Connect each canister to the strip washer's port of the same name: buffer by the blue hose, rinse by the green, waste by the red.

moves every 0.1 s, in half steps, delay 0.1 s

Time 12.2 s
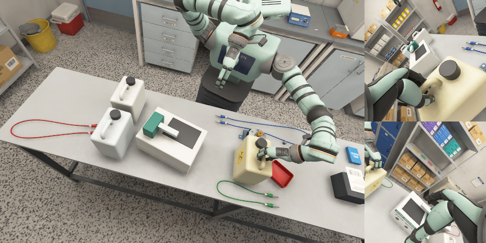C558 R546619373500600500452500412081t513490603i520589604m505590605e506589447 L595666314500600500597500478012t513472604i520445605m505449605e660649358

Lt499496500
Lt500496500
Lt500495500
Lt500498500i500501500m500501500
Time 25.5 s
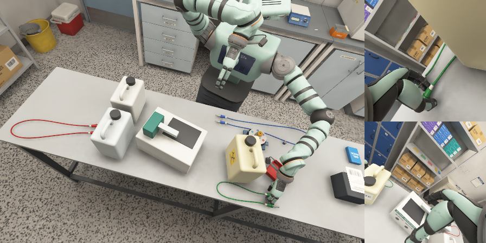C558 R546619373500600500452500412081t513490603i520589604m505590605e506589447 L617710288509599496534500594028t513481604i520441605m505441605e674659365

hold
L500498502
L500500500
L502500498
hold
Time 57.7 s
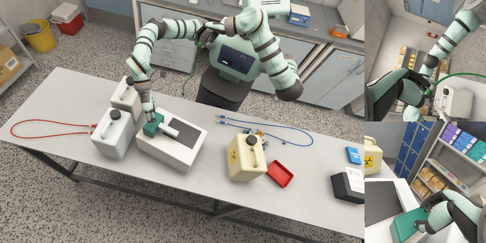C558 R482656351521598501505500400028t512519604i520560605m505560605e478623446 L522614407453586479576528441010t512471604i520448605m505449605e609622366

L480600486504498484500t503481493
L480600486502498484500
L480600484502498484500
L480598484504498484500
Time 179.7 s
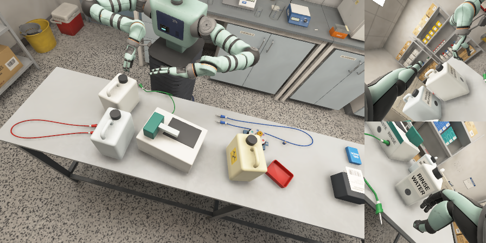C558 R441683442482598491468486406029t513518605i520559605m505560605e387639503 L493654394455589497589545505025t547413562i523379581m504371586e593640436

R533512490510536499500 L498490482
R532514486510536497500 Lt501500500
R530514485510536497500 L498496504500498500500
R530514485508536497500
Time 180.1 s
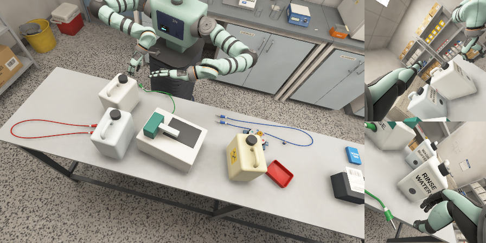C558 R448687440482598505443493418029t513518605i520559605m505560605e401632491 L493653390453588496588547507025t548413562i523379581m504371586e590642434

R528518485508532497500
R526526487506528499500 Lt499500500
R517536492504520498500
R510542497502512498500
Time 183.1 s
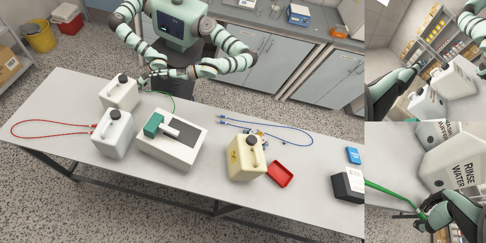C558 R456710436479595524424499435026t513520605i519559605m505559605e424642479 L492653391453588496588547507025t547413562i523379581m504371586e590641434

Rt500505500m500495500
Rt500505500i501496500m500495500
Rt500505500m500495500
Rt500505500m500495500
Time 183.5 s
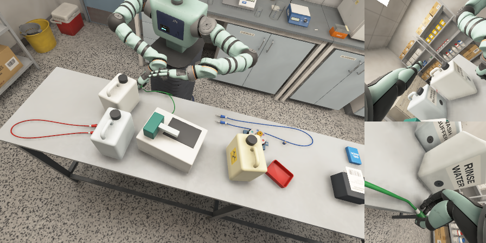C558 R455710436479595524424499435017t513526605i520557605m505552605e424642479 L492653391453588496588547507025t547413562i523379581m504371586e590641434

Rt499500500i500495500m500499500 L500496502
hold
Rt500500499i500494500
Ri500493499
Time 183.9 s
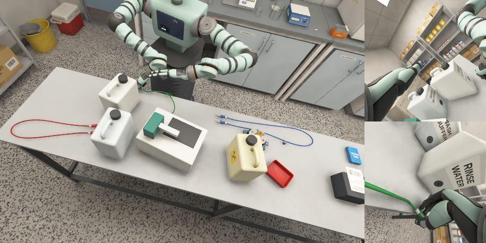C558 R455710436479595524424499435016t513525605i520557606m505551606e424642479 L492653391453588496588547507025t547413562i523379581m504371586e590641434

hold
Ri500492499
hold
hold
Ri500492499
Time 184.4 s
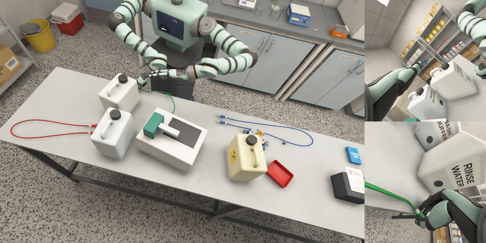C558 R455710436478595524424499435014t513526604i520553606m505551606e424642479 L492653391453588496588547507025t547413562i523379581m504371586e590641434

hold
Ri500492499
Rt499500500i500492499
Rt500503500i499495499m500497499
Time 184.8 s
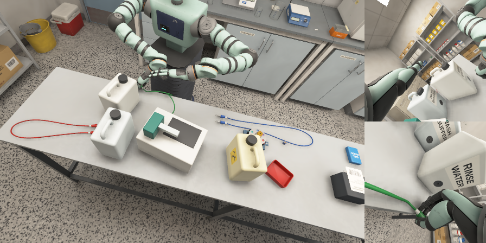C558 R455710436478595524424499435013t513525604i520550607m505551606e424642479 L492653391453588496588547507025t547413562i523379581m504371586e590641434

Rt501511497i499493497m500494497
Rt502518494i498490496m499491496
R501506506t502519493i498489495m499491496
R501498506i498488495
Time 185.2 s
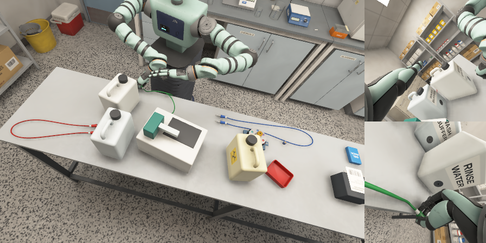C558 R455710435479595524424499435009t513527604i520549606m505550605e424642479 L492653391453588496588547507025t547413562i523379581m504371586e590641434

R501488506
R500472504i498489496
R500462504t502513496i498492498m500494498
R500464504e498486502
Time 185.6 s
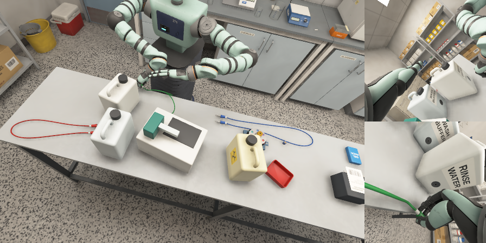C558 R455706436479595525424500435009t513527604i521549606m505549605e424639480 L492653390453588496588547508025t547413562i523379581m504371586e590641434

R500474504 Le496496498
R498486502i498491497
hold
hold
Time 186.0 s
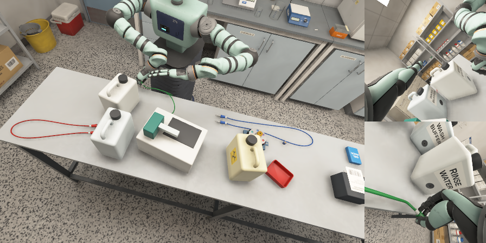C558 R455702436479595525424500435009t513527604i520549606m506549605e423636480 L492653391453588496588547507025t547413562i523379581m504371586e590640434

hold
R500494504500490500500 L471500505
R497492506500480498500 L441506507
R493492507498472498500 L417508507
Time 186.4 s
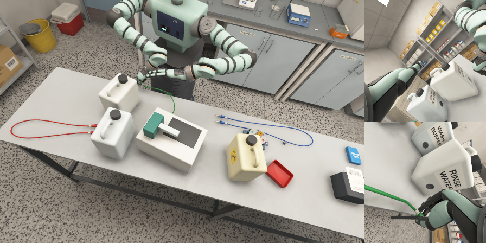C558 R455701436478595524427500431009t513527604i520549606m505549605e422636480 L488653391453588496588547507025t547413562i523379581m504371586e589641433

R493490507498468498500 L399510506
R495490507498464498500 L392510510
R497490508498464498500 L392512510e417504470
R497488508500464498500e460532518 L392512510
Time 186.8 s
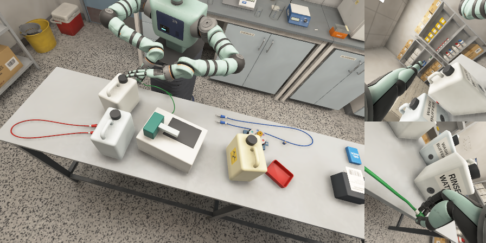C558 R454700437474595516447501415009t513527604i520549606m505549605e414639483 L466657392454589497588546507025t547413562i523379581m504371586e573644425

R495488507500464498500 L392510510
R495490507498464498500t501514495 L392512508
R495488507498462498500 L392512508498500502500
R495488507498464498500 L405516507
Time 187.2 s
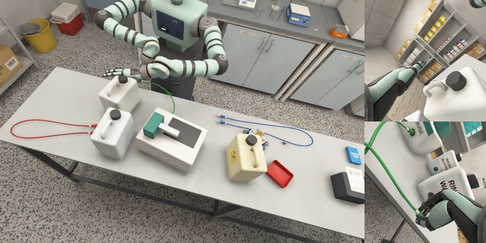C558 R453698437472596508473501404009t513527604i520549606m505549605e405645487 L442660393454589497588546507025t547413562i523379581m504371586e553644421

R495490507500464498500 L423520507
R495490507500464498500 L451524506
R495490507498464498500 L475526505
R499492506498464498500 L492520503
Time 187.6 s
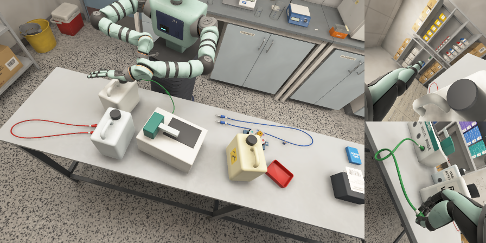C558 R452696438472596500501500400009t513527604i520549606m505549605e397649493 L427665394454588496588547507025t547413562i523379581m504371586e537647421

R502494502500464498500 L500512502
R502498500502462498500 L502506500
R500500500502462498500
R500500500500464498500
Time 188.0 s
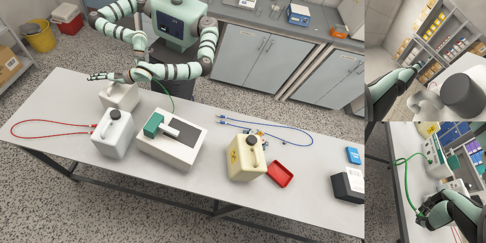C558 R452696438475597493530501404009t513527604i520549606m505549605e391654499 L426668394453588496588547507025t547413562i523379581m504371586e535649421

R502498500500464498500
R502498498502462498500
R502500498502462498500
R502500498500464498500
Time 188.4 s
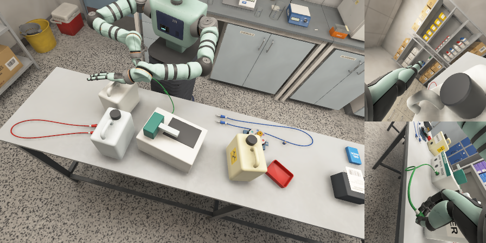C558 R452696437479597487555501417009t513527604i520549606m505549605e388657503 L426668394453588496588547507025t547413562i523379581m504371586e535649421

R502498498500464496500
R502498498500464498500
R502500498500464498500
R500502498502464498500
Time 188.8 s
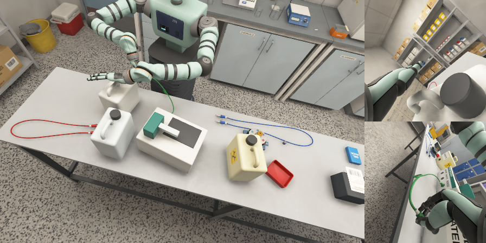C558 R453697436485597483576500435009t513527604i520549606m505549605e386659505 L426668394453588496588547507025t547413562i523379581m504371586e535649421

R500502498500468498500
R498502496500478498500
R497506494500486500500
R499506494
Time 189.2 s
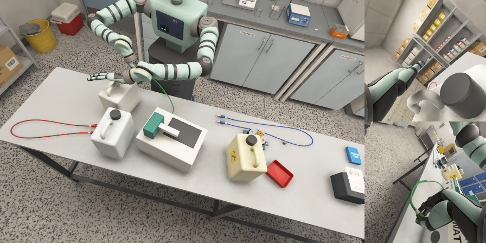C558 R453698435490598481588499452009t513527604i520549606m505549605e386660505 L426668394453588496588547507025t547413562i523379581m504371586e535649421

R500504498
R500500500
hold
hold
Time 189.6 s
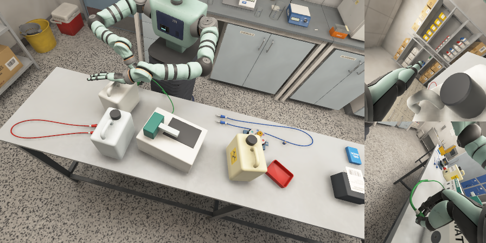C558 R453699433490598481589500454009t513527604i520549606m505549605e387662505 L426668394453588496588547507025t547413562i523379581m504371586e535649421

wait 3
R502498502 L504496504
hold
hold
R502496502
hold
L500498502
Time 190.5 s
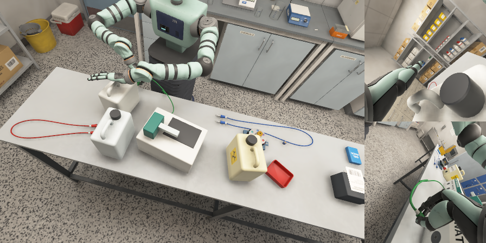C558 R453699433490598481589500453009t513527604i520549606m505549605e387662505 L427668394453588496588547507025t547413562i523379581m504371586e536649421

L500502502
L502506502
L502508504
L502508504e496500500
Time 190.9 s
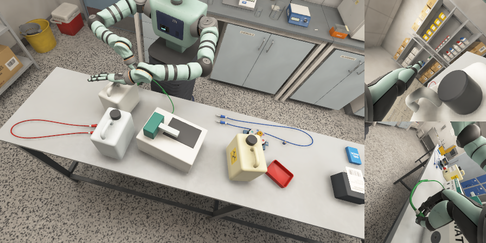C558 R453699433490598481589500453009t513527604i520549606m505549605e387662505 L427670394453588496588547507025t547413562i523379581m504371586e536650421

L502508502e494500499
L502506502e494508501
L500508504
L500508504
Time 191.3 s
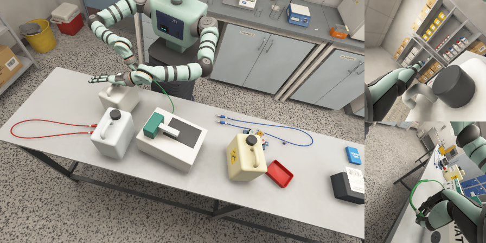C558 R453699433490598481589500453009t513527604i520549606m505549605e387662505 L427672394453588496588547507025t547413562i523379581m504371586e536650421

L502508504
L502508502
L502508502
L502508504
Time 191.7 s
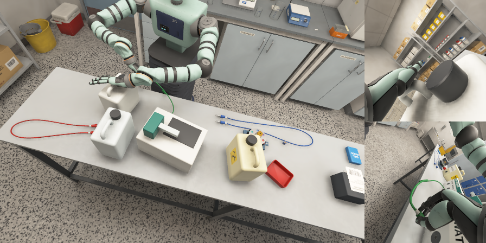C558 R453699433490598481589500453009t513527604i520549606m505549605e387662505 L426674394453588496588547507025t547413562i523379581m504371586e536652421

L502512502
L500514500
L500498500
L500496500
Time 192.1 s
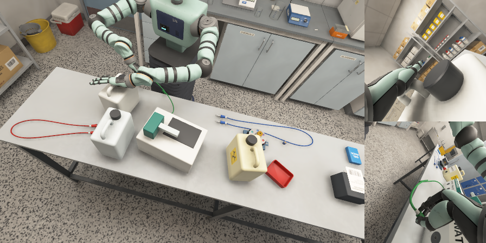C558 R453699434490598481589500453009t513527604i520549606m505549605e387662505 L427675394453588496588547507025t547413562i523379581m504371586e536653421

hold
Lt499500501
hold
Lt499500501
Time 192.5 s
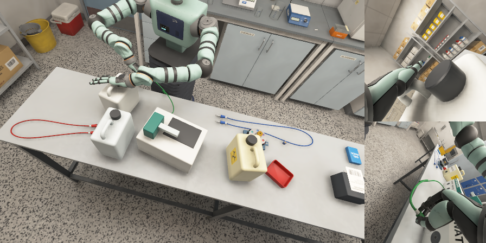C558 R453699434490598481589500453009t513527604i520549606m505549605e387662505 L427675394453588496588547507025t548413562i523379581m504371586e536652421

L500502500502500500500t498500500
L500506498
L500510498
L500514500502500500500t498500500
L500516500t502501500
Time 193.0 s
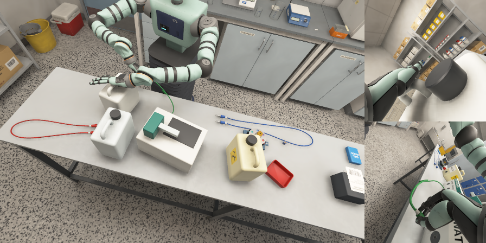C558 R453699434490598481589500453009t513527604i520549606m505549605e387662505 L427675394453588496588547507025t546413562i523379581m504371586e536652421

L500518500
Lt503501500
Lt497498500
Rt501513496m499495498 L498516496
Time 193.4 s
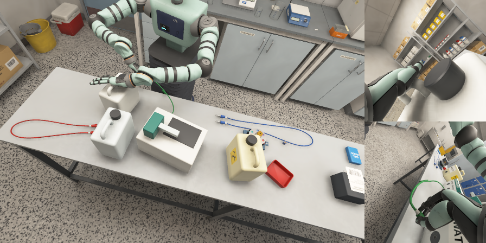C558 R453699434490598481588500453009t513527604i520549606m505549605e387662505 L427675395454588496588547508026t548414562i523379581m504371586e536653421

hold
Lt497499501
Lt496499501
hold
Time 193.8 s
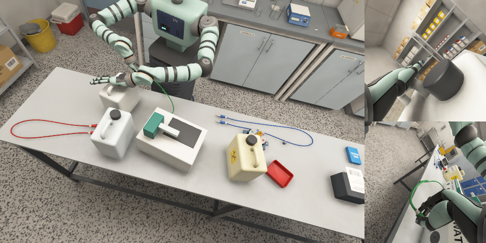C558 R453699434490598480588500453009t513527604i520549606m505549605e387662505 L427675395453588495588547508025t548413562i523379581m504371586e536653421

hold
Lt495499500
hold
Lt496498500
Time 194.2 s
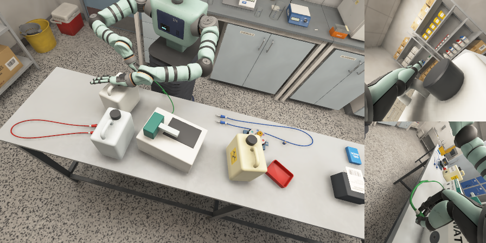C558 R453699434490598480588500453009t513527604i520549606m505549605e387662505 L427675395453588495588547508025t547413562i523379581m504371586e536653421

Lt499499501
hold
L497518490t494498501
Lt494498501
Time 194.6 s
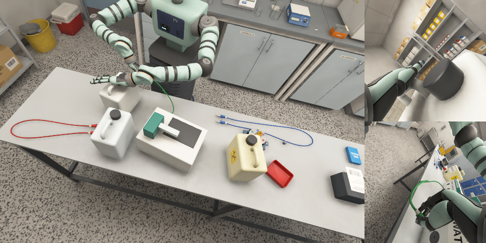C558 R453699434490598480589500453009t513527604i520549606m505549605e387662505 L427675396453588494588547508026t550414562i523379581m504371586e536653421

Lt493498501
R495502493500498500500 L499522490t493498500
R491502491500496500500 L499524492
R489500489502496500500 L499524492t494498500
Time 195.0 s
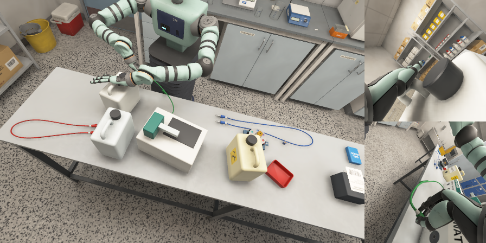C558 R453699434490597480589500454009t513527604i520549606m505549605e387662505 L427675396453588494588547507025t547413563i523379581m504371586e536653421

R489500491502496500500 L497524492
R493502493500496500500 L499524494
R495502493 L499524494
L497524494504502500500
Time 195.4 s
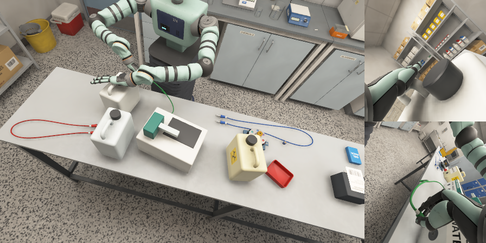C558 R451699433491598480590500457009t513527604i520549606m505549605e387662505 L427675396453588495588547508024t544412562i523379581m504371586e537652421

hold
L499524494t499500501
hold
Lt500500501
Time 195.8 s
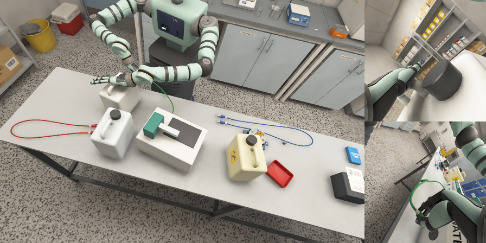C558 R451699433491598480590500457009t513527604i520549606m505549605e387662505 L427676396454589496588546508024t544412563i523379581m504371586e536652421

Lt500500501
R498500496 Lt499500500
R499500492 Lt499500500
hold
Lt501500500
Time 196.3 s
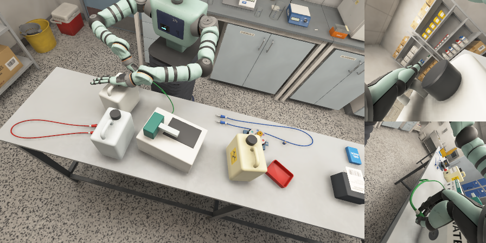C558 R451699432491598480590500457009t513527604i520549606m505549605e387662505 L427676396454589496588546508025t545412563i523379581m504371586e536652421

Rt500513496m500496499
hold
R498500498502498500500
R499500494502496500500 Lt500500499
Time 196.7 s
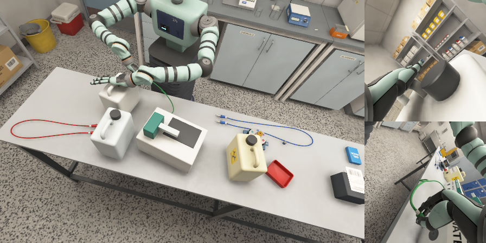C558 R451699432491598480590500457009t512527604i520549606m505550606e387662505 L427676396454589496588546508025t547413563i523379581m504371586e536652421

R497500492502496500500
R497500492502494498500
R497498492502494498500 Lt499500500
R497498492500496500500m500495497 L498518498t501501501
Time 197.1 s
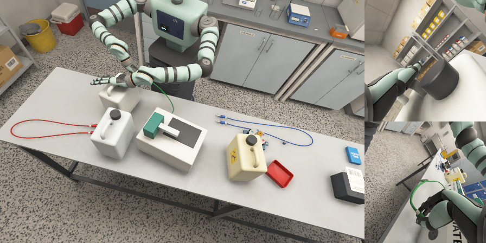C558 R450699431492598481592500461009t512527604i520549606m505550606e388662504 L427676396454589497588546508025t547413562i523379581m504371586e536653421

R497500494500496500500 Lt502501501
hold
hold
Lt498500500
hold
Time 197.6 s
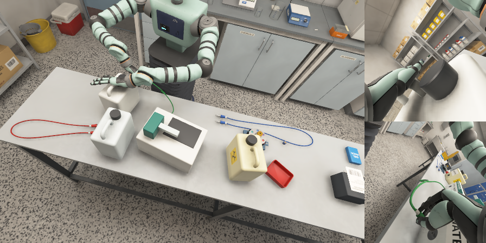C558 R450699430492598481593500463009t512527604i520549606m505549605e389662503 L427676395454589497588546508026t548414562i523379581m504371586e536653421

hold
R500498500 Lt501500501
Lt497498500
hold
Lt496499500
Lt497500500
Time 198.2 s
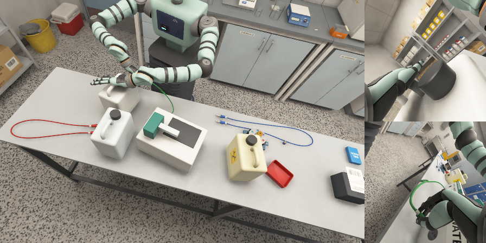C558 R450699430492598481593500463009t512527604i520549606m505549605e389662503 L427676396454589496588546508025t547413562i523379581m504371586e536653421

L498510498
R500500500 L500490498t498499500
L498474496t499500501
L492474485
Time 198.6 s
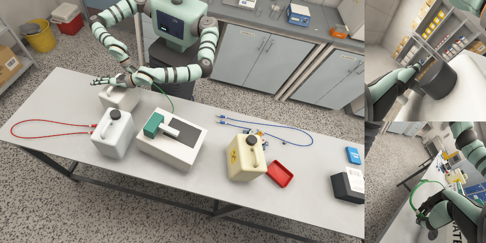C558 R450700430492598481593500463009t512527604i520549606m505549605e389662503 L427676395454589497588546508025t545413562i523379581m504371586e536652421

L487486474t501500501
Rt502513496i499491496m500495498 L485494470t502500500
L489500475t502500500
L495508487
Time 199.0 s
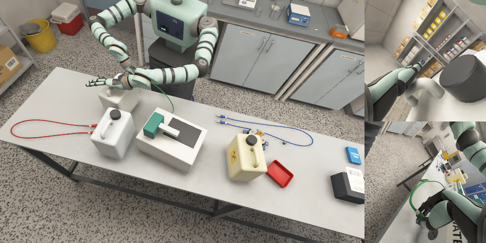C558 R450699430492598481593500463009t512527604i520548606m505549605e388662503 L424673389453588497588547508025t545412563i523379581m504371586e531653422

L500512498t501500500
L500512502t501500500
L500514502t501500500
L500518500
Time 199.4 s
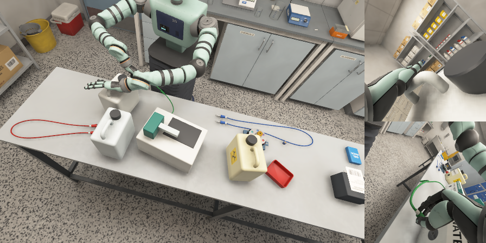C558 R450699430492598481593500463009t512527604i521548606m505550605e389662503 L423674387453588497588547508025t547413563i523379581m504371586e528654423

L500522500
L500524502t499500500
Lt500500499
L500524500t501500500
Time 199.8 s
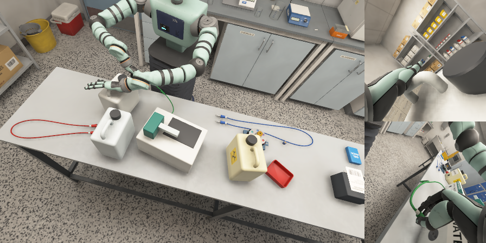C558 R450699430492598481593500463009t512527604i521548606m505550605e389662503 L424675387454589498588546508025t547413562i523379581m504371586e527654423

Rt503513496 Lt499500500
Lt500500501
Lt501501500
hold
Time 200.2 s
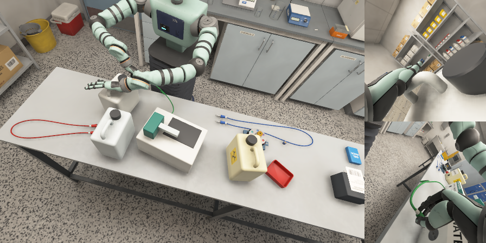C558 R450699430492598481593500463009t513527604i521548606m505549605e389663503 L424675388455589498589545508025t546412562i523379581m504371586e527654423

hold
Lt499500500
R498498496498504502500 Lt501501500
R499496494 Lt501502500
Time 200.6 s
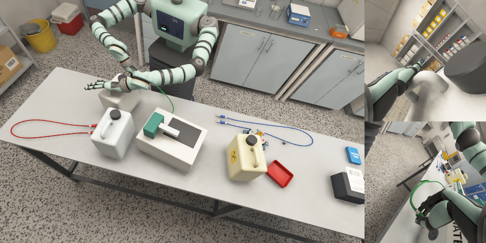C558 R450700430492598481593500462009t513527604i521549606m505549605e389662503 L424675387455589498589545509024t544412562i523379581m504371586e527654423

R499494494498502500500 Lt501502500
R499496494 Lt503502500
R498498496 Lt503502500
R498498496 Lt506502501
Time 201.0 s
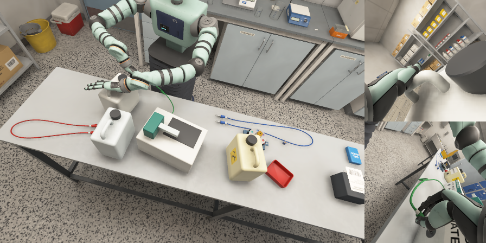C558 R449699428492598480592500461009t513527604i521548606m505549605e389662503 L424675387455589499589545509025t542412562i523379581m504371586e527654423

R498498496 Lt505502501
R498498496
R498498496 Lt504501501
R498498496
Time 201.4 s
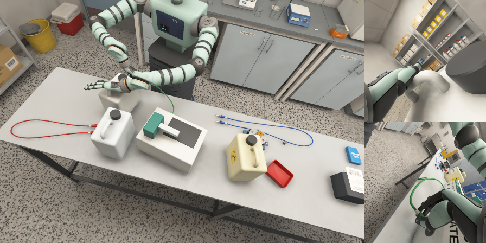C558 R449699428492598480592500461009t513527604i521548606m505549605e389662503 L424675387455589499589545509025t545413562i523379581m504371586e527654423

R498498496
R496498496
R494498495
R494500495 Lt502500500
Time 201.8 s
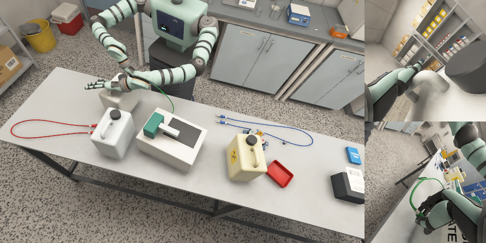C558 R448699427492598480592500461009t513527604i521548606m505549605e390662502 L424675388455589498589545509026t548413563i523379581m504371586e527654423

R497502494
R499504490t502514495
R499502488t501516494i497490496m500494497
R497498488t501518494i497488496 Lt498499501
